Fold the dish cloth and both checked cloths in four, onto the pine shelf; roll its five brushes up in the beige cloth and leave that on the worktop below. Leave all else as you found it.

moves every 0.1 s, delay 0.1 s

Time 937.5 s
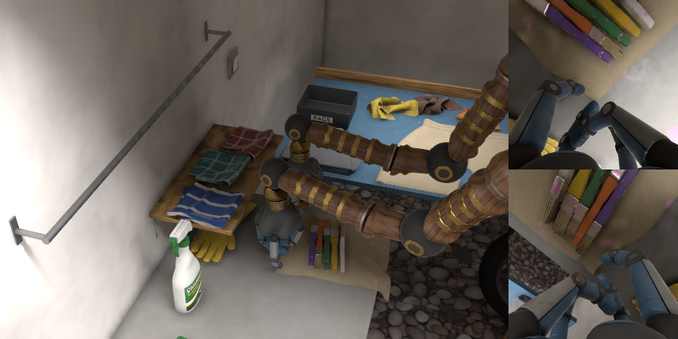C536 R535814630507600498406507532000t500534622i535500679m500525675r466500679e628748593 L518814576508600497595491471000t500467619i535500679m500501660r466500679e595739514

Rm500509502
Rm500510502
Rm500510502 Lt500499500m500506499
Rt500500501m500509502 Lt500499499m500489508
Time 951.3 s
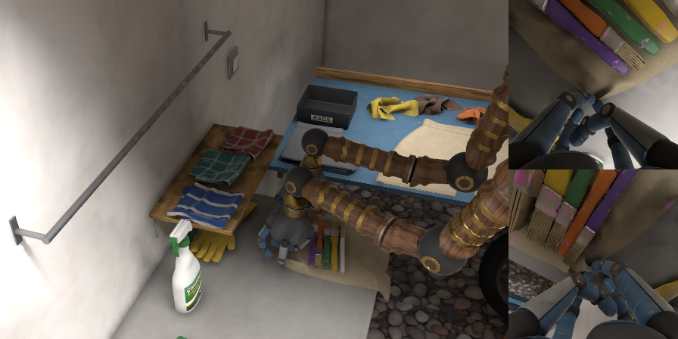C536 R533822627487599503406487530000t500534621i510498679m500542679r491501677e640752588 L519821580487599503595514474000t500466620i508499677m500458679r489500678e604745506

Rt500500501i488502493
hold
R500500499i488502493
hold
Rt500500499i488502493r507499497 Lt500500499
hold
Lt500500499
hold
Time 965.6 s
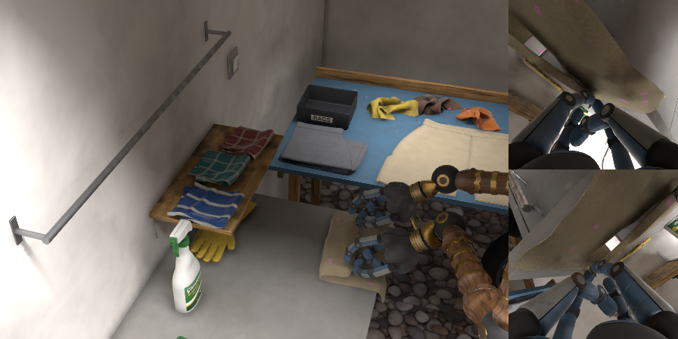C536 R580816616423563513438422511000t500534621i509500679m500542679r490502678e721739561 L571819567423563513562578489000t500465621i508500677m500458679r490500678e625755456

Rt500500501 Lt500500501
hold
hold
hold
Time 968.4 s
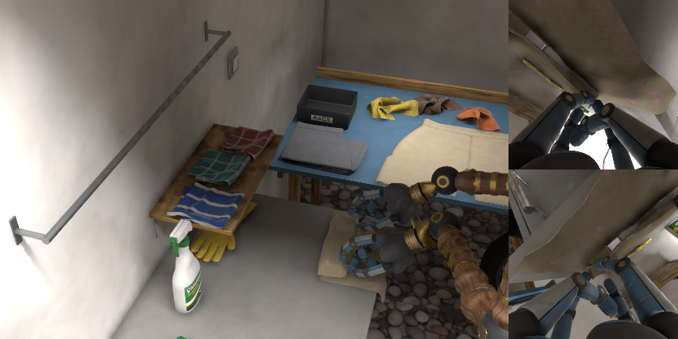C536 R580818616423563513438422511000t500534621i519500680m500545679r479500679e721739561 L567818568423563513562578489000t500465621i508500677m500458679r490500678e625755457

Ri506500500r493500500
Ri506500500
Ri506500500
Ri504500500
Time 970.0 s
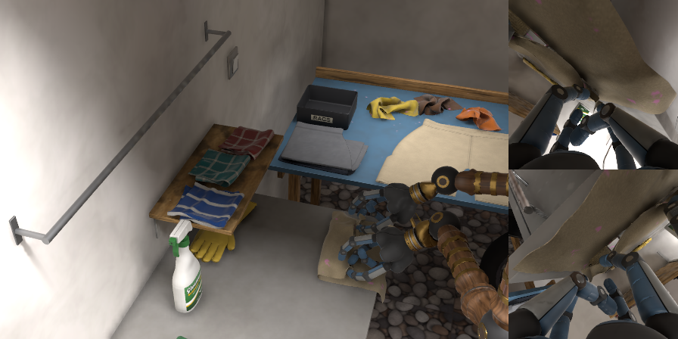C536 R580818616423563513438422511000t500534622i529500679m500545679r470500679e721739561 L567818568423563513562578489000t500466621i523500678m500455679r476500678e625755457

Rt500500499
Lt500500501
hold
hold
R501500499t500500501
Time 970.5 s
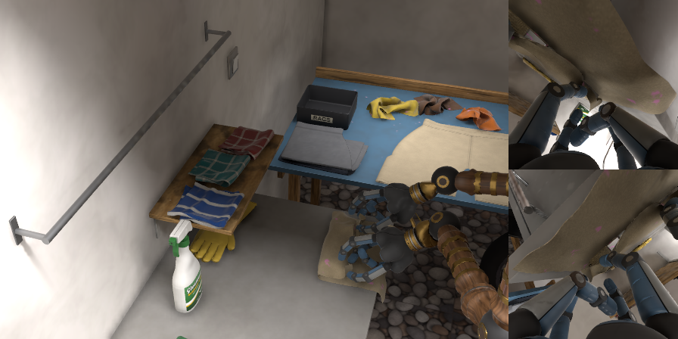C536 R580818616423563513438422511000t500534621i529500679m500545679r470500679e721739561 L567818568423563513562578489000t500466621i529500679m500455679r471500679e625755457

R502501499500500498500 L501500499500501498500
R504501499499501495500 L502500499500501495500
R504501498499502493500 L502501498499501493500
R505501499499502492500t500500499e489503484 L502501498499501492500
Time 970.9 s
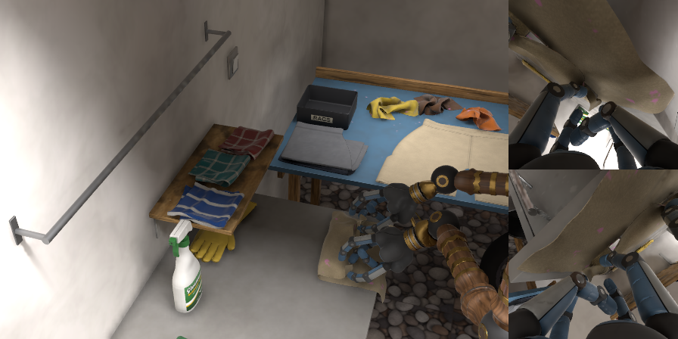C536 R581818616425565513436424511000t500534622i529500679m500545679r470500679e720739559 L568819568425565513564576489000t500466621i529500679m500455679r471500679e625755456

R506502499498502491500e488503486 L503501498499501491500
R507502499498502490500e489503490 L504501498499501490500
R507501499498502489500t500500501e492504499 L504500498499501490500
R507501499498503489500e494505506 L504501498498502490500
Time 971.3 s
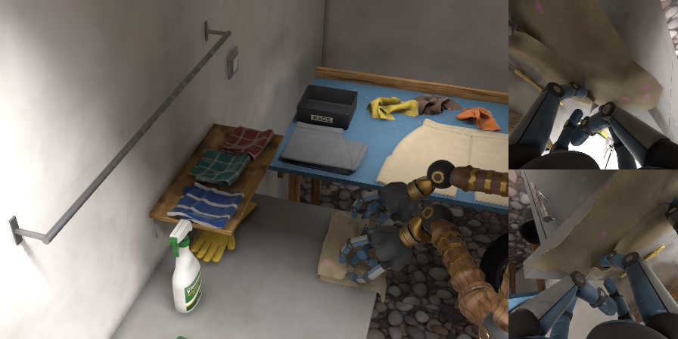C536 R584820616435575514426434515000t500535621i529500679m500545679r470500679e715740554 L569820567435575513574566486000t500466621i529500679m500455679r471500679e625755455

R506501500498503489500t500499500e492505505 L505501498498502491500
R506501499498503490500t500500499e489506502 L505500498498501492500
R506501498498502491500 L505500498498501492500t500500501
R504500498498502491500 L505500498499501492500
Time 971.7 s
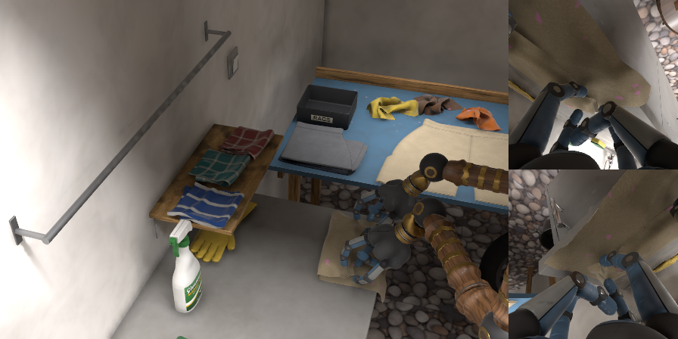C536 R586820616447584513419446520000t500534622i529500679m500545679r470500679e712742555 L571820566445583512581556483000t500466621i529500679m500455679r471500679e625755455

R503499499498502493500 L504499498499501494500
R503499500498501494500t500500501 L503499498499500495500
R502499500
hold
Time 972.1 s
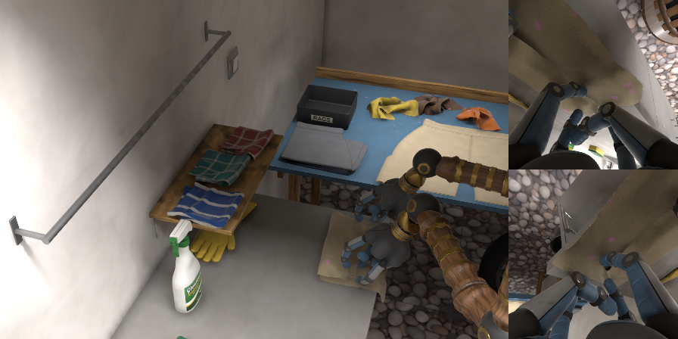C536 R589821615459590512413457524000t500534622i529500679m500545679r470500679e708744556 L573821566455589511587546481000t500466622i529500679m500455679r471500679e625755456

hold
hold
R501500499 L502500499
R501501499 L501502499t500500499
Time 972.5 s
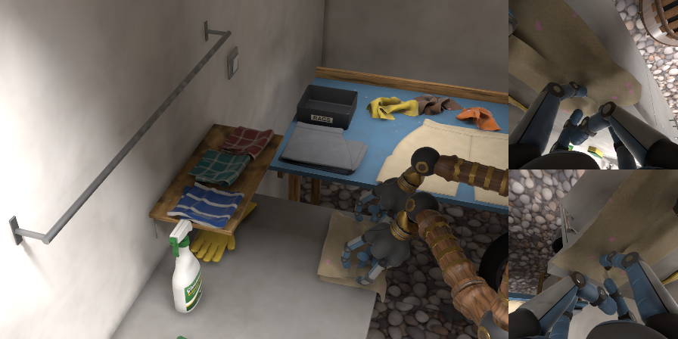C536 R589821615459591511413458524000t500535622i529500679m500545679r470500679e707745556 L573821566456589511587546481000t500466622i529500679m500455679r471500679e625755456

R501501499 L501503499
R501501499 L501504500
R501501499t500500499 L501504500
Ri501499500
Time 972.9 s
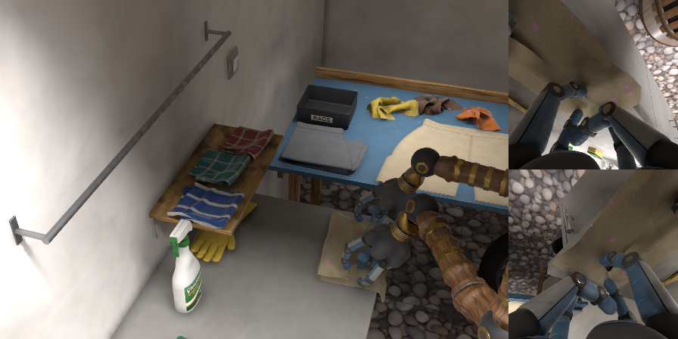C536 R589822615459591511413458524000t500534622i529500679m500545679r470500679e707745556 L574822566456589511587546481000t500466621i529499679m500455679r471499678e625755456

Lt500500501i502502501r498502501
R501501499i502498499 Li504503501r498504501
Ri503497499 Li505504502r497505502
R500501499t500500501i503496500r500499501 L500501499i506505502r497507502
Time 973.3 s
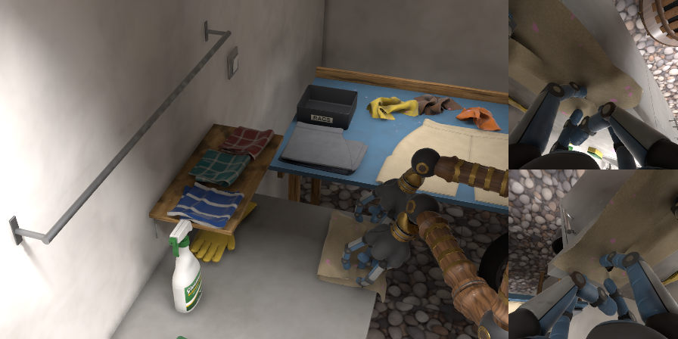C536 R589822615459591511413458524000t500535621i529501679m500545679r470501679e708745556 L574822566455589511587546481000t500466622i529499678m500455679r471499678e625755457

Rr500498501 Li506505502
Ri502498502r500497501 Li506504502r496507502
Ri499500502r499497501
Rt500500499i497501501 L501503498
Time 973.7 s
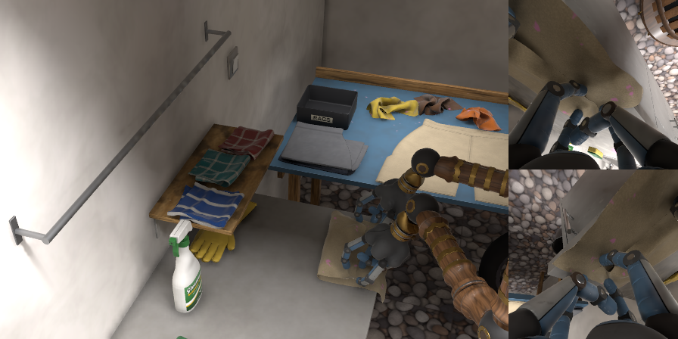C536 R589822615459591512413458524000t500535622i531498678m500545679r471500679e707745556 L573822566455589511587546481000t500466622i531502679m500455679r470501679e625755457

R501502499
hold
hold
R502502499t500500501i503500500r499500499 L501503498
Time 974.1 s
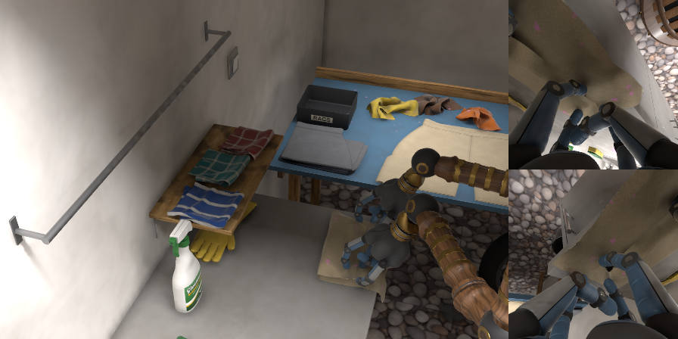C536 R589822615459591512413458524000t500535621i528500679m500545679r471500679e708745556 L573822566455589511587546481000t500466622i531502679m500455679r471501679e625755457

R503501498i505500500 L501502497
R504501496i507500500r499499499
R504501496i507499501r499498500 L502502496
R504500496i506498502r499497501 L502502495
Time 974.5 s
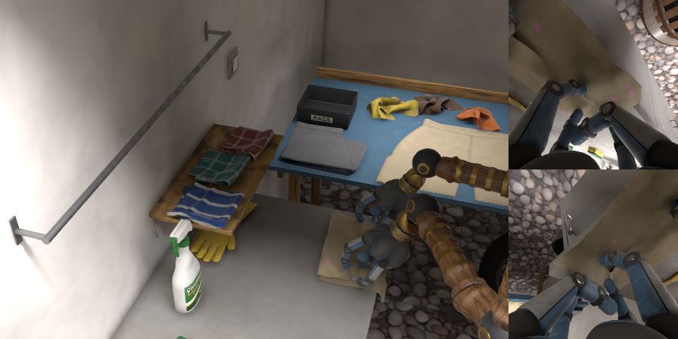C536 R590822615459591511413458524000t500535622i530501678m500545679r470501678e708744556 L573822566455589511587546481000t500466622i532502679m500455679r471502679e625755456

R505500495i502496502r499496502 L501502495
R505501494 L501502495
R505502494 L501502495
R506503494t500500499i496499500r501500500 L501502495
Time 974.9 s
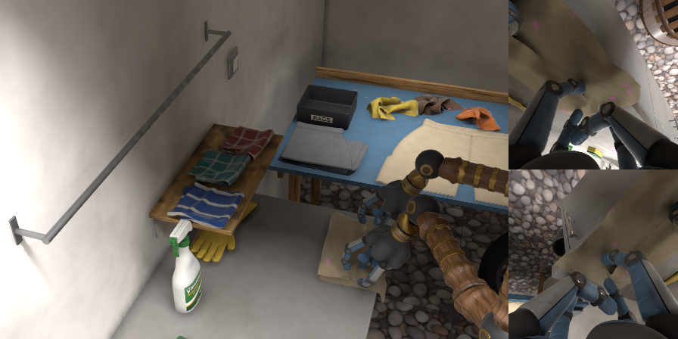C536 R591822613459591512413458524000t500535622i533500679m500545679r469500679e710743555 L574821565455589511587546481000t500466622i535502681m500455679r471503679e625755455

R506502494i494499500r502499499 L501502495
R506502494i493499499r503498498 L501503495
R505502495i494497500r503496498 L501503495
R504501497i498495500r502495499 L501502495
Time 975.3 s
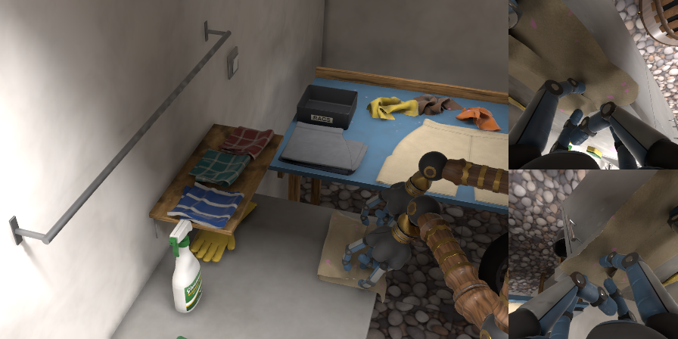C536 R593822611459591512413458524000t500535621i528501679m500545679r470501679e712742554 L574821564455589511587546481000t500466622i536502681m500455679r471504679e625755454

R504501497t500500501i504494501r500495501 L501502495
hold
hold
Ri509502502r495502502
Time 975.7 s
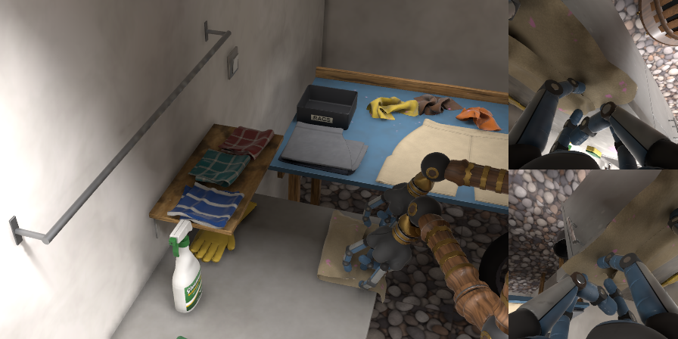C536 R595822610459591511413458524000t500535622i525499678m500545679r473499678e714741553 L574821563456589511587546481000t500466622i536502681m500455679r471504679e625755453

Ri509503502r492504503
Ri510505502r490505504
R500502499i510503503r488503504
R500503500i508500503r490499503
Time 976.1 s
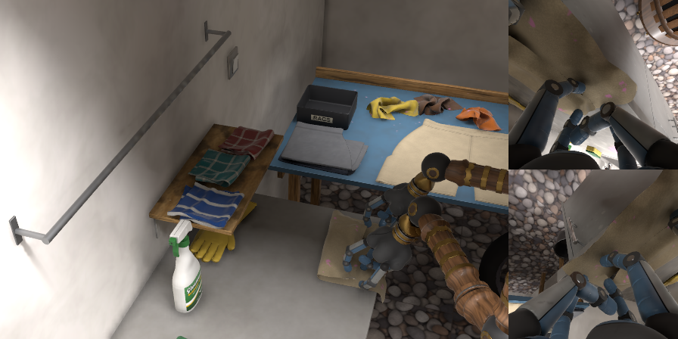C536 R595822610459591511413458524000t500535622i531502678m500545679r470503679e714741553 L574821563455589511587546481000t500466622i536502681m500455679r471504679e625755453

R499504500i504496503r491495503
Ri495495500r503494499
R500504500i492492499r506490498
Ri492490499r509490497
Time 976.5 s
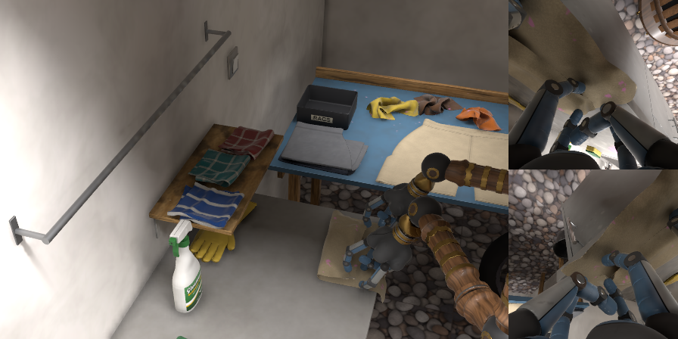C536 R595822610459590511413457524000t500535622i532503679m500545679r467503680e714741553 L574821563455589511587546481000t500466622i536502681m500455679r471504679e625755453

Ri492490498r510490497
Ri495490499
Ri500491500r501496501
hold
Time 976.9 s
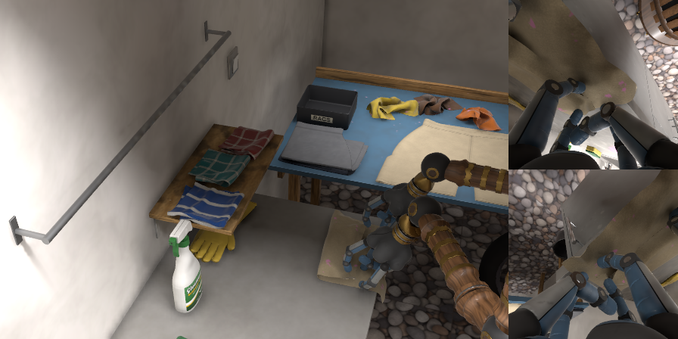C536 R594822610459590511413457524000t500535622i524499678m500545679r478496676e714741553 L574821563456589511587546481000t500466622i536503681m500455679r471504679e625755453

hold
hold
hold
hold
R502505499
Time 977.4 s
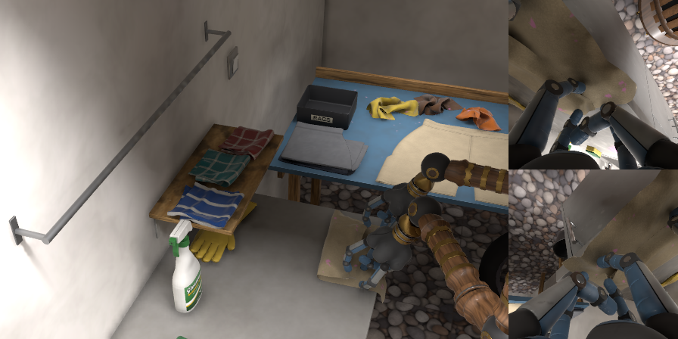C536 R594822610459590511413457525000t500535622i524498677m500545679r478496676e713741553 L574821563456589511587546481000t500466622i536503681m500455679r470504679e625755453

R503505499
R505504499
R506504498
R506504498
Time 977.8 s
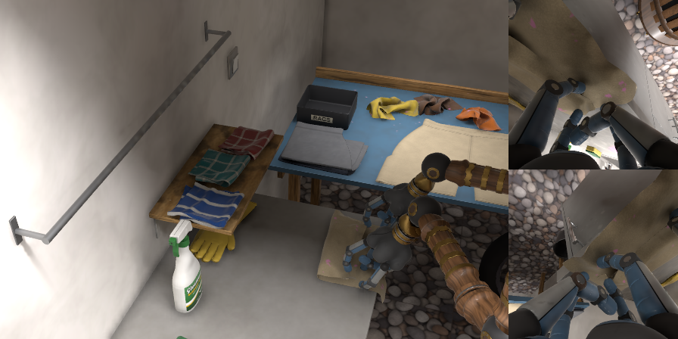C536 R595822610459590511413457525000t500535622i524498677m500545679r478497676e714741553 L574821563456589511587546481000t500466622i536503681m500455679r470504679e625755453

R506505498
R506505498
R507504497
R507504497
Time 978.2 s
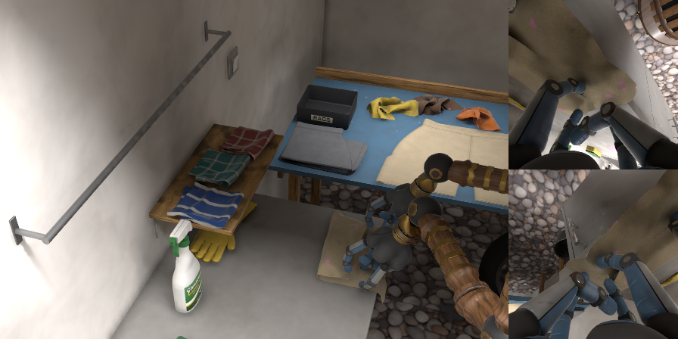C536 R596822610459590512413457524000t500535622i524498677m500545679r478497677e715740552 L574821563456589511587546481000t500466622i536503681m500455679r470504679e625755453

R506505497
R505505498
R505505498
hold
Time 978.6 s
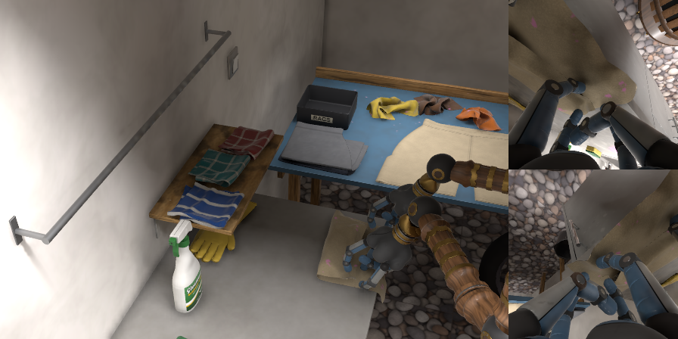C536 R598822609459590512413457524000t500535622i523498677m500545679r478498677e717739552 L574821563456589511587546481000t500466622i536503681m500455679r470504679e625755453

hold
hold
R504496498 L502494498
R505489498 L504487497500501500500
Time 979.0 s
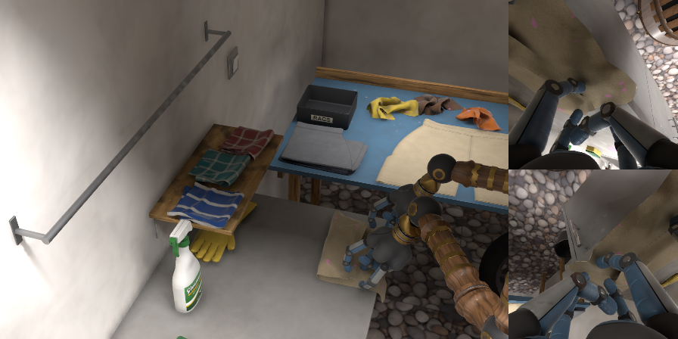C536 R598822609459590512413457524000t500535623i523498677m500545679r478498677e717739552 L574821563456589511587546481000t500466622i536503681m500455679r470504679e625755453

R504487498499499503500t500500499i507507502r493505502 L507486497503503501500i493496498r502494499
R506491497498498506500i505509501r494506501 L509490495505505503500i494496498
R507494498498498506500i503507501 L510494495505505503500
R504497498 L506498497
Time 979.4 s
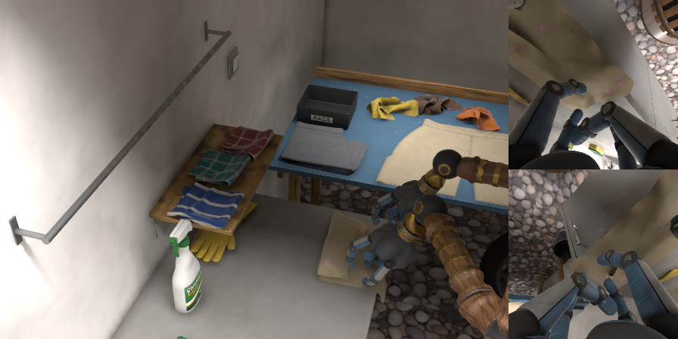C536 R600818608455589509414455524000t500535622i529498679m500545679r472498679e721736551 L577816562455588516585548479000t500466622i532501680m500455679r469502680e625754448

L502500499501500501500t500500499
hold
hold
Rt500494516i506500499m500498500r494500499
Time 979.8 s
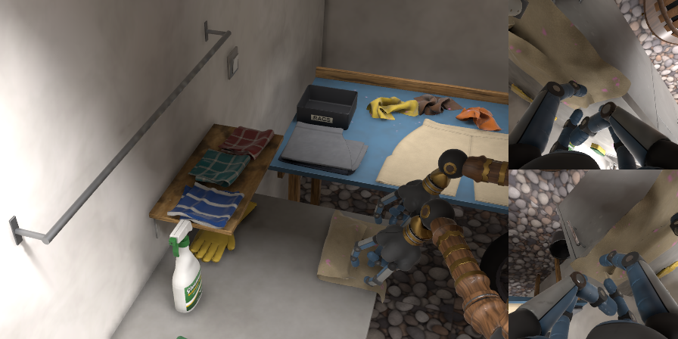C536 R601817607453588508415452524000t500535621i530500679m500545679r470500679e723735551 L578816561453586519584550478000t500466622i530501679m500455679r470500679e626754445

Rt500488525
Rt500487525i506500499m500498500r494500500 Lt500500501
Rt500491509i508500500r491500501
Rt500491506i508500501
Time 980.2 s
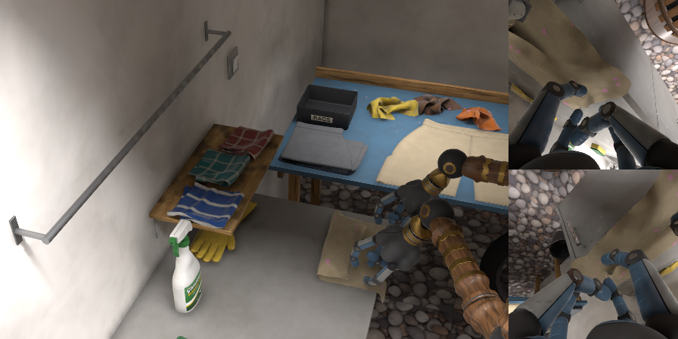C536 R601817608453588508415452524000t500525644i535500678m500543679r465500678e723735551 L578816561453586519584550478000t500466622i530501679m500455679r470500679e626754445

Rt500490507
Rt500488511
Rt500487511i501500500
Rt500490506
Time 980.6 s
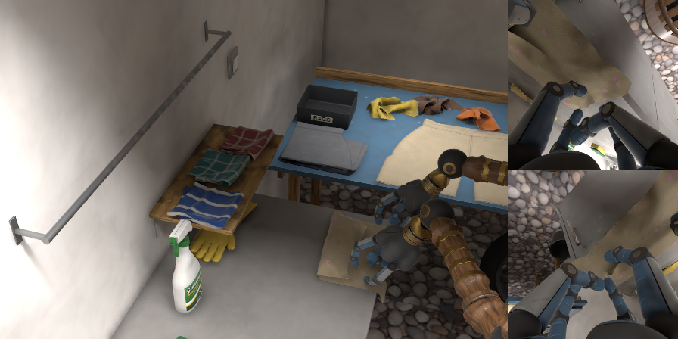C536 R601817608453588508415452524008t500515651i542500679m500543679r458500679e723735551 L578816561453586519584550478000t500466622i530501679m500455679r470500679e625754445

Rt500490504
Rt500490503
Rt500491503 Lt500500499
Rt500491503 Lt500504513i506499499m500503500r494500499
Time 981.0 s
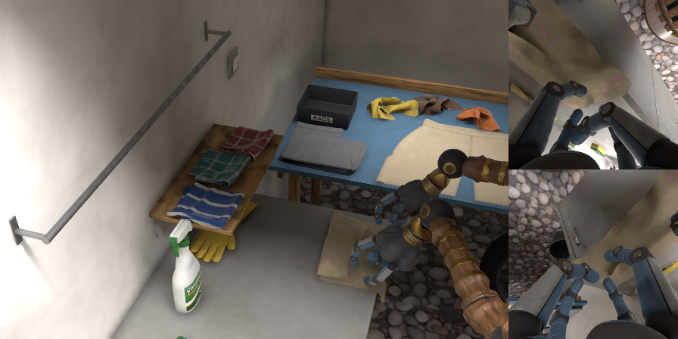C536 R601817608453588508415452524023t500500660i542500679m500543679r458500679e723735551 L578816561453586519584550478000t500466622i530501679m500455679r470500679e625754445

Rt500491503 Lt500512525
Rt500491503 Lt500513525i506500499r494500499
Rt500491502 Lt500511514i509500501r492500500
Rt500491502 Lt500512511r493500501
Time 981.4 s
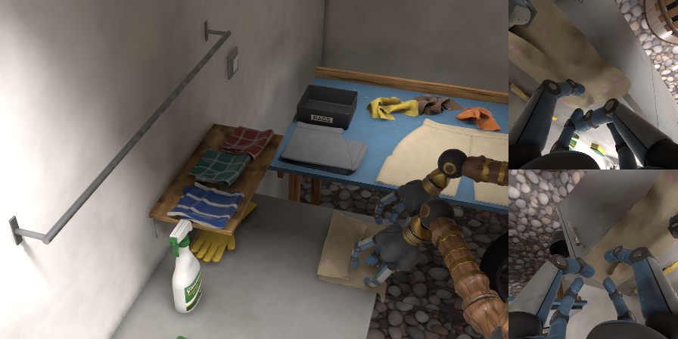C536 R601817608453588508415452524034t500489664i542500679m500543679r458500679e723735551 L578816561453586519584550478000t500475644i535500678m500458679r465500678e625754445

Rt500491502 Lt500512510
Rt500489503 Lt500512510
Rt500479511 Lt500510504r499500500
Rt500483510 Lt500510504
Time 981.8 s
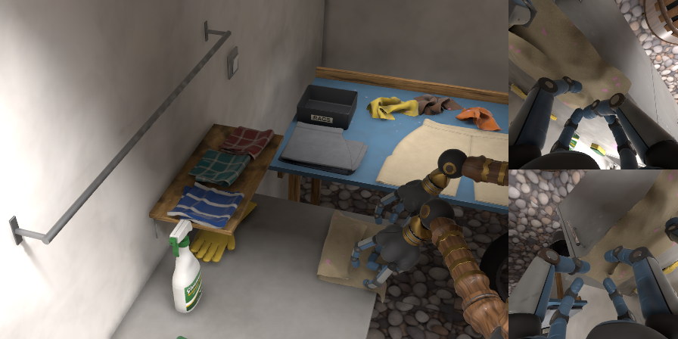C536 R601817608453588508415452524044t500479667i542500679m500543679r458500679e723735551 L578816561453586519584550478010t500488655i542500679m500458679r459500679e626754445

Rt500488508 Lt500510504
Rt500494504 Lt500510505
Lt500509503
Rt500498501 Lt500509503
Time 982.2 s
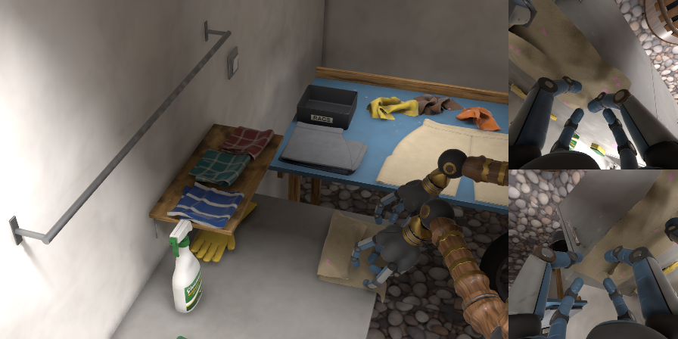C536 R601817608453588508415452524063t500460678i542500679m500543679r458500679e723735551 L578816561453586519584550478024t500501662i542500679m500458679r458500679e626754445

Ri494500501 Lt500509503
Lt500509503
Ri487500495 Lt500509502
Ri487500495 Lt500509502
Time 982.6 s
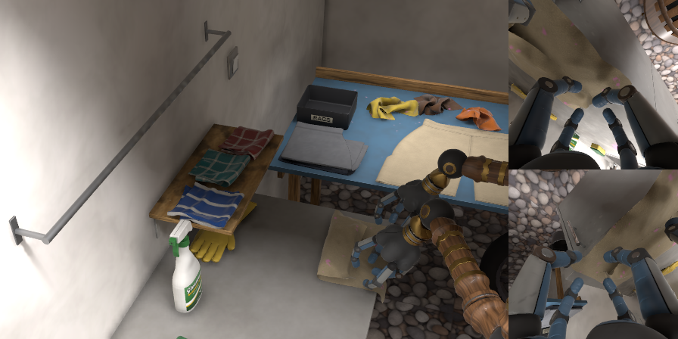C536 R601817608453588508415452524065t500458679i539500680m500543679r458500679e723735551 L578816561453586519584550478035t500513665i542500679m500458679r458500679e626754445

Ri487500495 Lt500509502
Ri487500494 Lt500510501
Ri488500494 Lt500520510
Ri488500493
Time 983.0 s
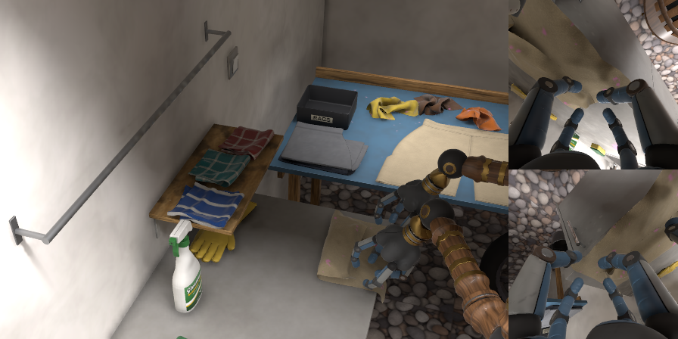C536 R601817608453588508415452524065t500458679i524500674m500543679r458500679e723735551 L578816561453586519584550478046t500523668i542500679m500458679r458500679e626754445

Ri488500493
Ri489500492 Lt500506503
Ri489500492
Ri489500491
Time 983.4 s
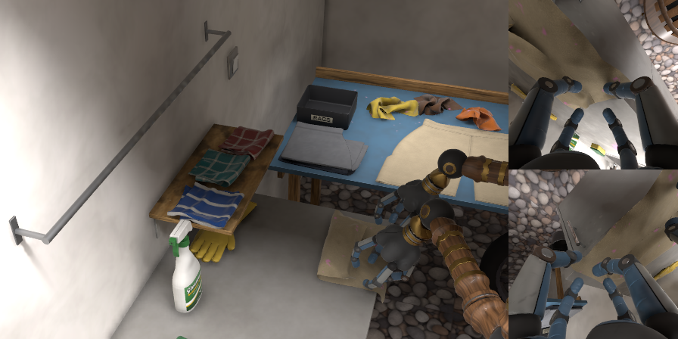C536 R601817608453588508415452524065t500458679i509500665m500543679r458500679e723735551 L578816561453586519584550478063t500540678i542500679m500458679r458500679e626754445

Ri490500491
Ri490500491 Li494500501
Ri491500490
Ri491500490 Li487500495
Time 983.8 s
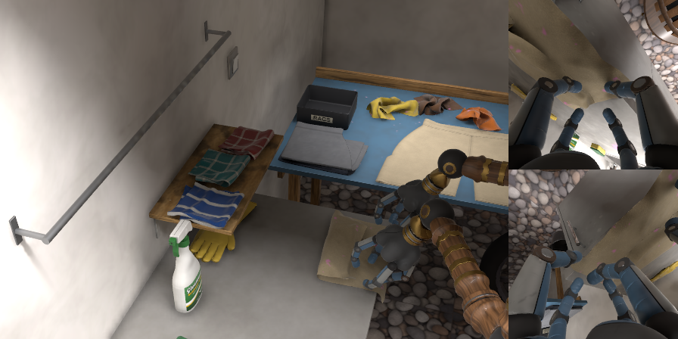C536 R601817608453588508415452524065t500458679i497500655m500543679r458500679e723735551 L578816561453586519584550478065t500542679i542500679m500458679r458500679e626754445

Ri492500490 Li487500495
Ri492500490 Li487500495
Ri493500489 Li487500494
Ri493500489 Li488500494
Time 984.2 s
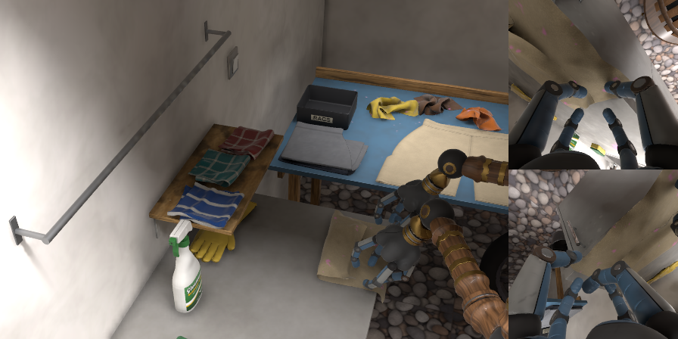C536 R601817608453588508415452524065t500458679i488500645m500543679r458500679e723735551 L578816561453586519584550478065t500542679i529500676m500458679r458500679e626754445

Ri494500489 Li488500493
Ri494500489 Li488500493
Ri495500489 Li489500492
Ri495500489 Li489500492
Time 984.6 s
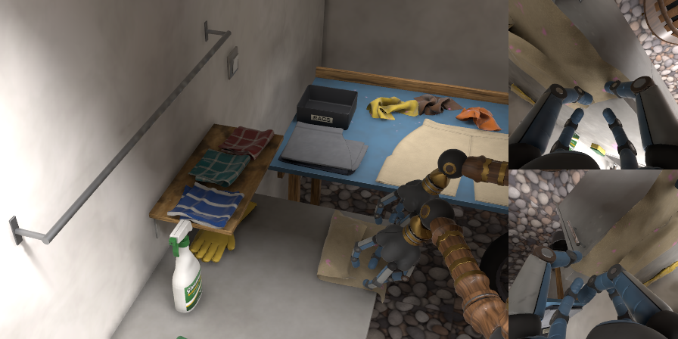C536 R601817608453588508415452524065t500458679i480500630m500543679r458500679e723735551 L578816561453586519584550478065t500542679i513500668m500458679r458500679e626754445

Ri496500489 Li489500491
Ri497500491 Li490500491
Ri499500493r506500501 Li490500491
Li491500490
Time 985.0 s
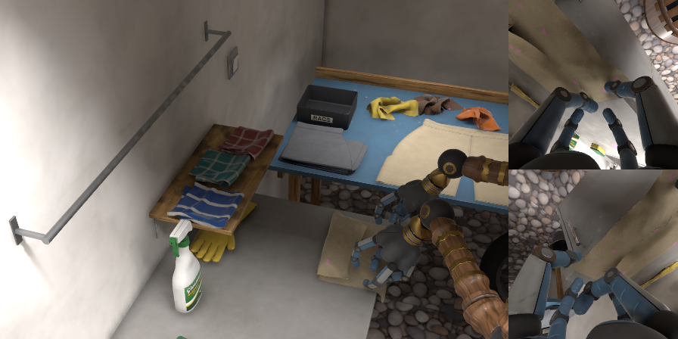C536 R601817608453588508415452524065t500458679i475500617m500543679r458500679e723735551 L578816561453586519584550478065t500542679i500500657m500458679r458500679e626754445

Rr513500495 Li491500490
Rr513500495 Li492500490
Rr513500495 Li492500490
Rr513500494 Li493500489
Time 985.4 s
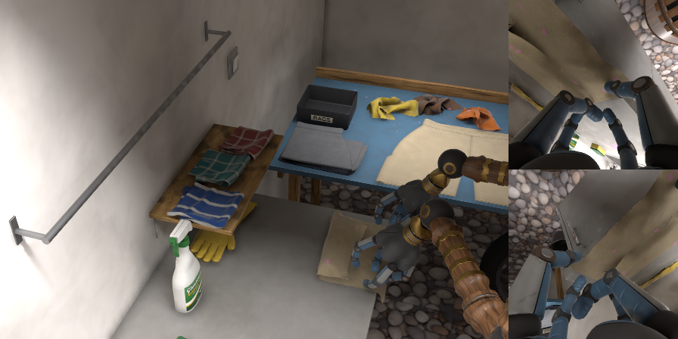C536 R601817608453588508415452524065t500458679i474500614m500543679r467500677e723735551 L578816561453586519584550478065t500542679i491500647m500458679r458500679e626754445

Rr512500493 Li493500489
Rr512500493 Li494500489
Rr512500493 Li494500489
Rr511500492 Li495500489
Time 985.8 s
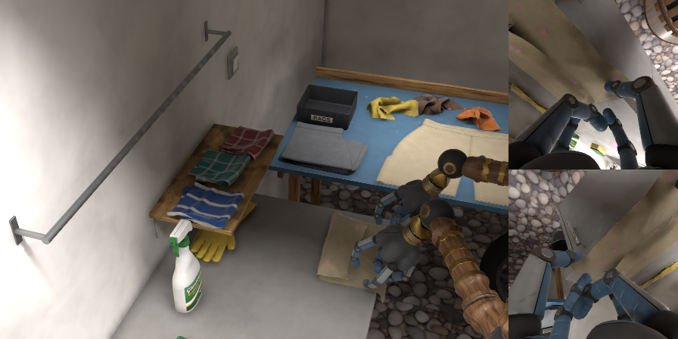C536 R601817608453588508415452524065t500458679i474500614m500543679r482500670e723735551 L578816561453586519584550478065t500542679i482500635m500458679r458500679e626754445

Rr511500492 Li495500489
Rr510500493 Li496500489
Rr509500495 Li497500490
Rr508500495 Lr506500501
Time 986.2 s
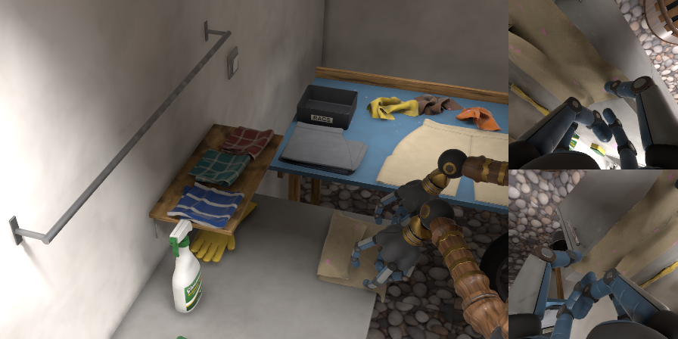C536 R601817608453588508415452524065t500458679i474500614m500543679r495500661e723735551 L578816561453586519584550478065t500542679i476500622m500458679r458500679e626754445

Rr508500494
Rr508500494 Lr513500495
Rr508500494 Lr513500495
Rr507500494 Lr513500495
